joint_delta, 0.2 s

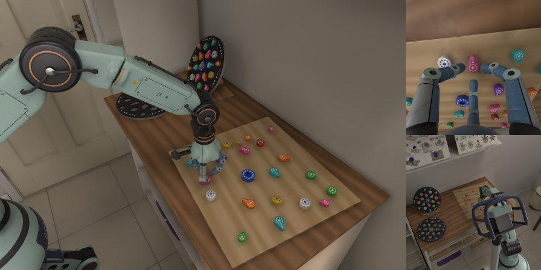R joints 17 42 79 3 51 -64, 549 -169 51, 0 0 -100, 70 72 0, 33, tips 0 -26 146, 20 12 145, -20 12 145. Torso joints 258. Base. Camera 241 -664 721, 39 64 -66, 83 -56 -5

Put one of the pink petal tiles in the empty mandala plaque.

R500508500500491500505t500499500i503502501m497502501
